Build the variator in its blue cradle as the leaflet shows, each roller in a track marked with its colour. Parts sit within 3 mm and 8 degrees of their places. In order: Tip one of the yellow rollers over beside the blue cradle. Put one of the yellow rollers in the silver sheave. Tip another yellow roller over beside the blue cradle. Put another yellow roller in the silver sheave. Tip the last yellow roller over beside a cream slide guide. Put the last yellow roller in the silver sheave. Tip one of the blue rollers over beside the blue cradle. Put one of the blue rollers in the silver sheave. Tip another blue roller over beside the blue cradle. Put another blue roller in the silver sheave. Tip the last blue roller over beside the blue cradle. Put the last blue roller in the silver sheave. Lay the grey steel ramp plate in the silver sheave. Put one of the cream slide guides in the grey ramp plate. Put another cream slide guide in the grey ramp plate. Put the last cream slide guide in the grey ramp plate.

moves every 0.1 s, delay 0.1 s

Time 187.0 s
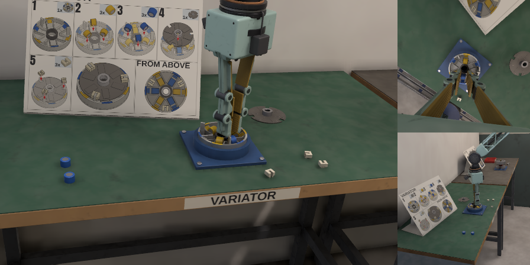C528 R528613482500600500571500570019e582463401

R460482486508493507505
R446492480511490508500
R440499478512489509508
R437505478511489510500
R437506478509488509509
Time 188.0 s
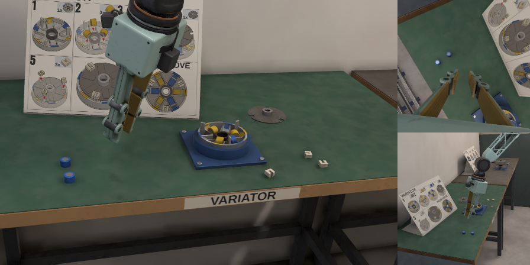C528 R469612463474595518542495591033e563461382

R450513485497489505500
R464511490498492505500
R478510494499494504503
R491507496
R496506499500498503500
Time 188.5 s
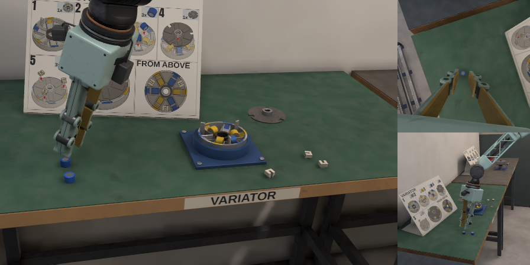C528 R449618457468594510528499596036e551473385

R499503500
hold
hold
hold
hold
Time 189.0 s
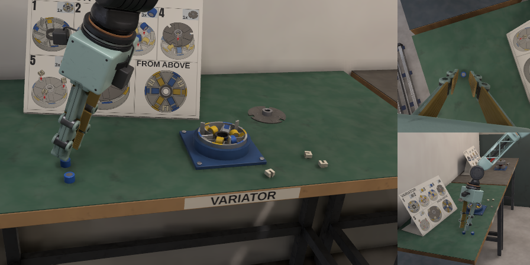C528 R449619457466593510527500596036e551473385

hold
R501512500500500500492
R501523500
R500521500
R500507500500500501500
R500499500
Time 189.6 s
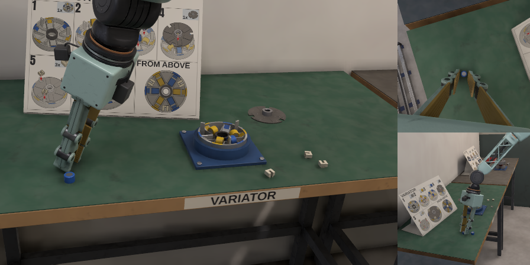C528 R449626457466593510526500596028e549476387

hold
hold
R500500500500500500481
hold
hold
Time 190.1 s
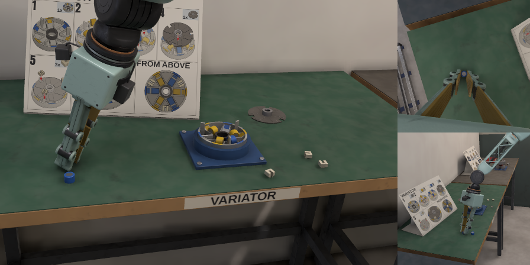C528 R449626457465593510527500596019e550476387

hold
hold
hold
R499496499500499496500
R500491500502497492500
R508489504503494484500
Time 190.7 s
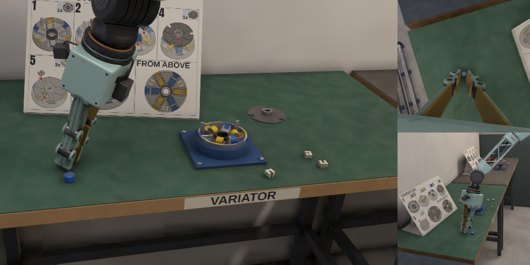C528 R449624457468594509525499597019e549476387

R519489509505492477500
R531493515505491471500
R541497519505489467500
R548501523504488464500
R551502524503488462500
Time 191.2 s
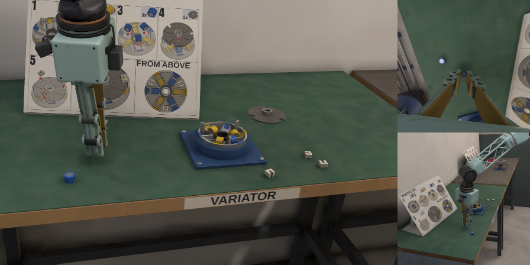C528 R464620464509599512503487599019e541484386

R551503524501489461500
R549505522500490461500
R542507518499492465500
R532509513499493471500
R519509507500495480500
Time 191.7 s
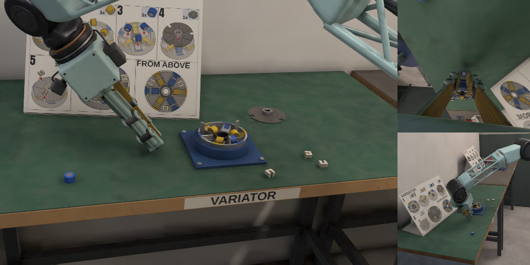C528 R489622475560578516479496598019e527512393

R509509503501497487510
hold
hold
R500500500
R500500500
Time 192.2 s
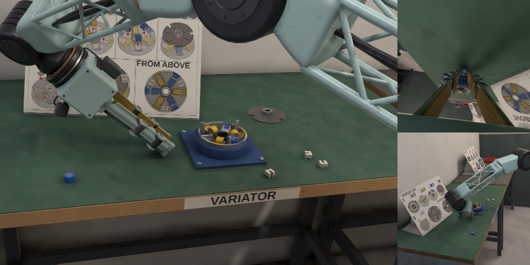C528 R492625476570569518475500597029e522526394

R501494500503502502500
R501486499506506506500
R501485498511511513500
R502490498516515519500
R503492497518520523500
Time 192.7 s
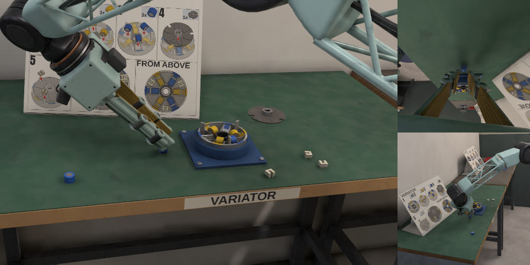C528 R493621475564574520487484598029e525517393

R502494496518523527500
R502496496517525528500
R502496495515526529500
R502499496513526530500
R504498496511527530500
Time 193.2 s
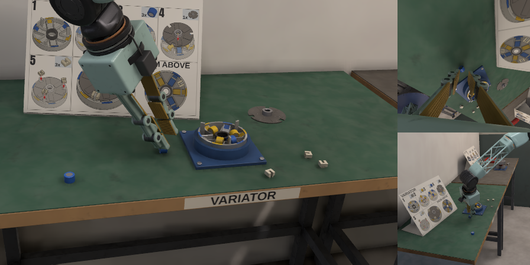C528 R494619474536589527543458580029e540486387

R503499496508528530500
R503500496506528530503
R504500497504525528500
R503501497501522525500
R502502499499516518500
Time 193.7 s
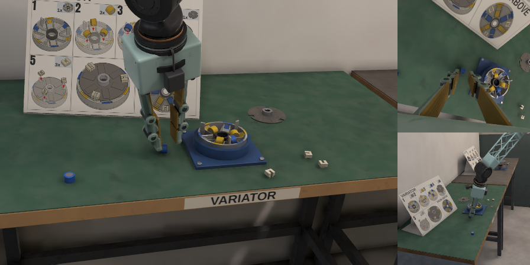C528 R496619471500595532593488536032e561463382

R502501500499510512500
R501501500499505507500
R501501500499503504500
hold
hold
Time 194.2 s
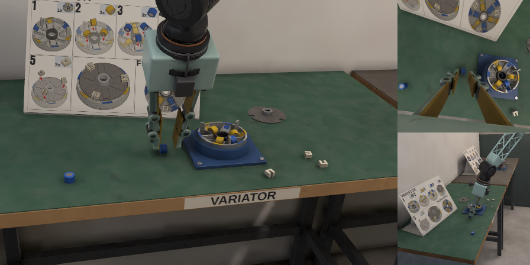C528 R496620471492594532597500525032e565460383

hold
R499508500500500500491
R498515499
R498514499
R499505499
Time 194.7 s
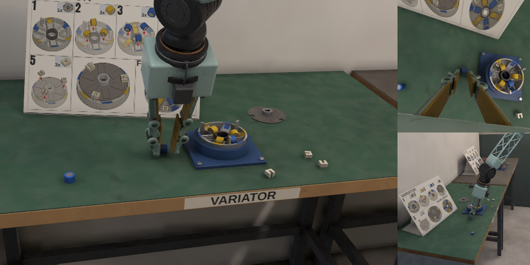C528 R496624471492594532597500525023e564462384

R500501500
hold
R500500500500500500485
R500500500
hold
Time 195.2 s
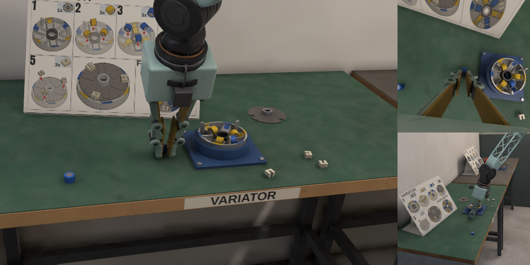C528 R495625471491594532597500525014e563463384

hold
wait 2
R500491500499501500500
R502481501498503500500
R511472506495507501500
R522469513491511501500
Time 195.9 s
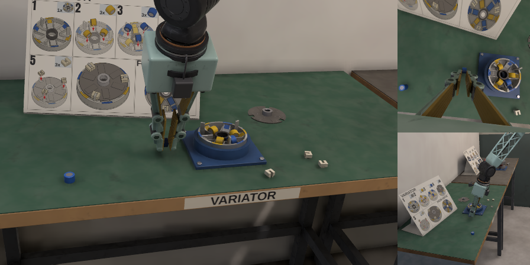C528 R496619471492595531598501522014e564461383

R535471521487515501500
R543476527485519501500
R548483529485521500500
R547487528486520498500
R538500523489517498500
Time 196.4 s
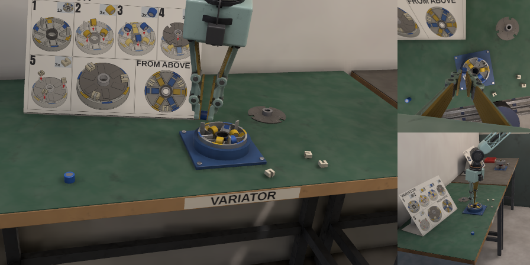C528 R517606483497599510599504489014e578459392

R526513516492512497500
R513518508496507498500
R504515502
R500509500
R500505500501500499500
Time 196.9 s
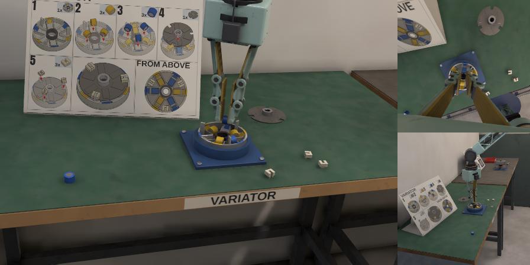C528 R527612489499600500596500473014e582466404

hold
R500501500
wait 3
R500501500
R500503500
R500505500
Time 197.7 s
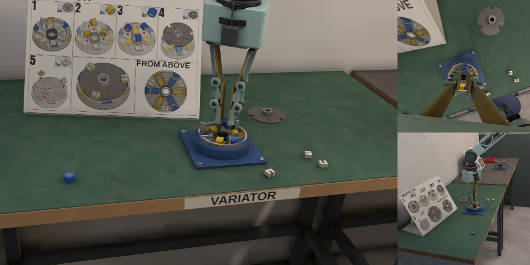C528 R527613489500600500596500473014e581466404

R500506500
R500505500
R500505500
R500505500
hold
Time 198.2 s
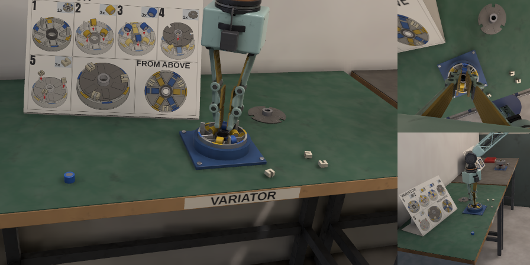C528 R527615489500600500596500473014e581468405

R500501500500500500510
R500500500500500500505
hold
hold
hold
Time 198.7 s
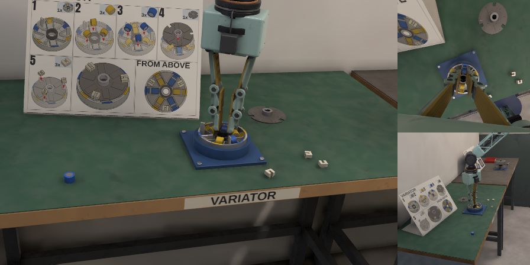C528 R527616489500600500596500473019e580468405

hold
hold
hold
R500490500
R497480498500499501500
R486476490503495503500
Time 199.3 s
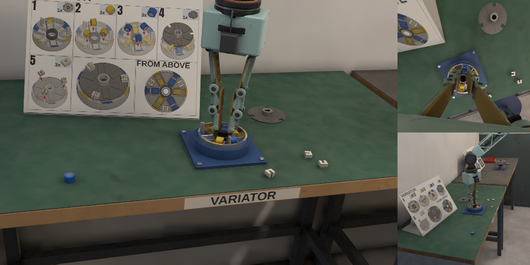C528 R527614489500600500596500473019e581466403

R472481481506491505504
R459488472509488507500
R452497467511486508507
R449503465511485508500
R448504465511485507503
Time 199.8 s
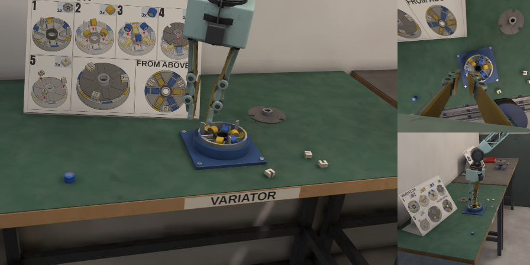C528 R510607478490599512599511491026e578457391

R449505465510485505500
R448506465509485502500
R448507466508485500500
R447509467507486498505
R447510467506486496500
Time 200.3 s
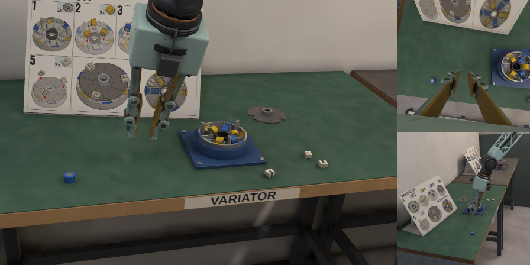C528 R482610460480595525597515521029e566455377

R448511468505486495500
R455510472505488496500
R464511477504490496500
R476509485503492498500
R486508492502495500500
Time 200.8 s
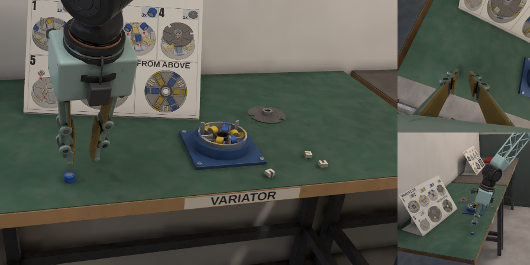C528 R457616444483594530590502544034e548463368

R495506496501497501500
R498505498501498501500
hold
R500501500
hold
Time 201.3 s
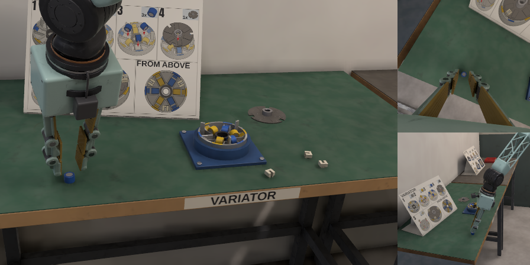C528 R453619442482593531587500549034e545466366

hold
R500512500500499500494
R501522501
R500520501
R501507500
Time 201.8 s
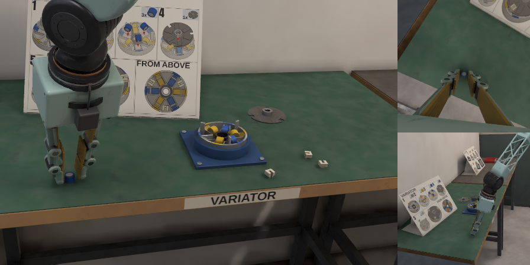C528 R453625442482593531587500550028e544468368

R500500499
hold
hold
R500500500499500500481
hold
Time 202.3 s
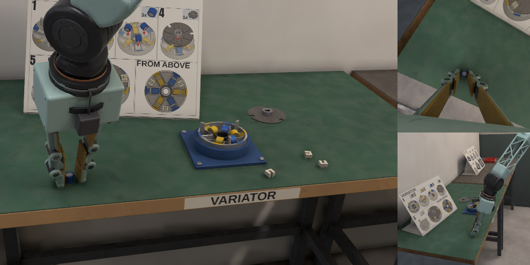C528 R453626442482593531587500550028e543469368

hold
hold
hold
hold
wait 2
R501496501497502500500
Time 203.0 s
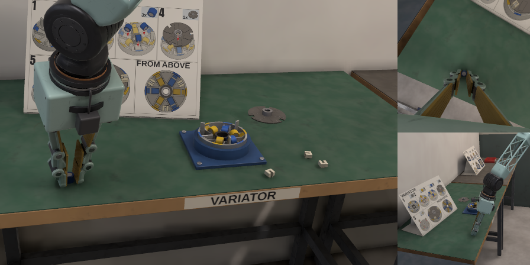C528 R453626442482594530587501550019e543469368

R502492502493504501500
R508490505488507502500
R514491508483508502500
R523493512478510502500
R534495516472514502500
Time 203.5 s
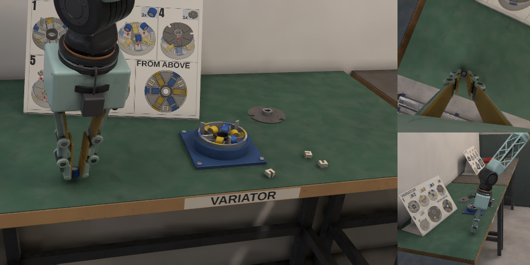C528 R456622444483597518591509540019e547468374

R542498519468516501500
R547500521465516500500
R551502523463517498500
R552503523463517495500
R550505522464515493500
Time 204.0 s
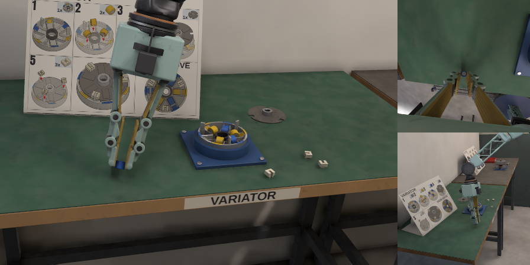C528 R479620453481594471598521503019e561479402

R543507518468512492500
R536509515472510492500
R523510509480506494500
R511510505487503497510
R503506500494501498500
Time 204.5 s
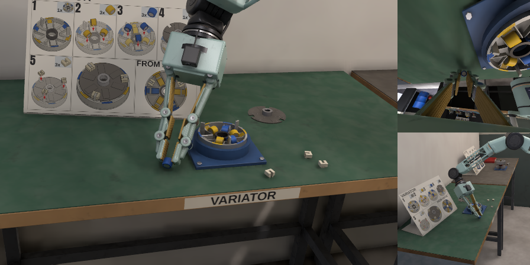C528 R499624462480572433597503475019e570508429

hold
R501500499
R501500500
R500491500500502499500
R500480500502504497500
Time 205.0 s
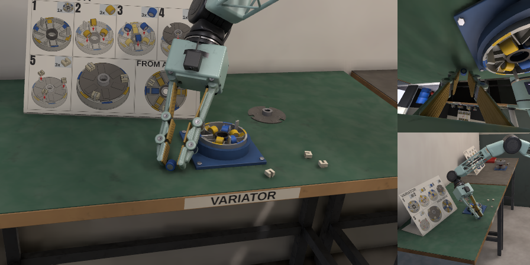C528 R500625462481568430596500474029e570513432

R501476499505510492500
R502480498508518486500
R503488498510525483500
R504494498512528483500
R504500498513530484500
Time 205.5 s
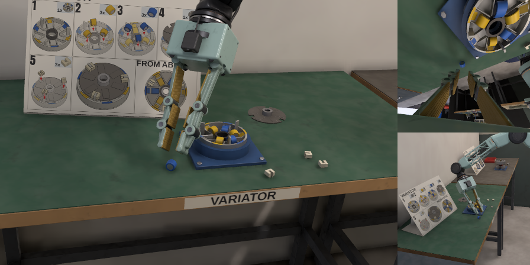C528 R501616462477578442585486449029e574493422

R504501498513532486500
R504501498512533488500
R504502497512533490500
R504503497512534493500
R504503496511534495503
